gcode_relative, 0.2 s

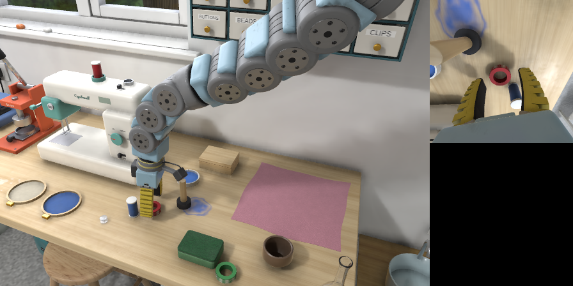R 604 7 29, 8 2 -100, -25 97 0, 66. Base. Camera 196 572 651, 31 -78 -54, -93 -37 0

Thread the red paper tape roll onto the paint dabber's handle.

G91 G1 X2.8 Y-2.3 Z-13.0 A0.0 B0.0 C0.0 S65.9
